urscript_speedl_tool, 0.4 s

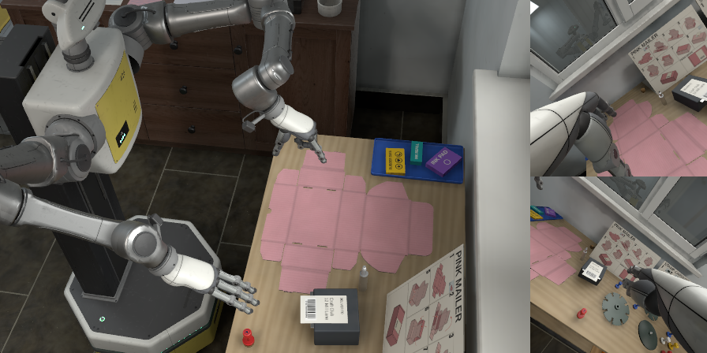R -209 1238 732, -1 100 1, 98 1 -18, 39, tips 30 104 101, 29 155 104, 5 166 110, -19 157 105. L 8 1222 1113, 0 100 0, -98 0 19, 73, tips 9 10 133, 17 -112 134, 6 -47 81, -11 -44 71. Base. Camera 2259, -5 76 65, 100 6 0

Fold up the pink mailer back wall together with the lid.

speedl(in_tool([0.029, 0.012, 0.111, 0.07, 0.03, -0.11]), a=5) # right
rq_move(159) # right
set_thumb([0.000, 0.000, 0.000]) # right
set_index([0.000, 0.000, 0.000]) # right
set_middle([0.000, 0.000, 0.000]) # right
set_ring([0.000, 0.000, 0.000]) # right
speedl(in_tool([0.000, 0.000, 0.000, 0.00, 0.00, 0.00]), a=5) # left
rq_move(74) # left
set_thumb([0.000, 0.000, 0.000]) # left
set_index([0.000, 0.000, 0.000]) # left
set_middle([0.000, 0.000, 0.000]) # left
set_ring([0.000, 0.000, 0.000]) # left
set_base([0.000, 0.000, 0.000])
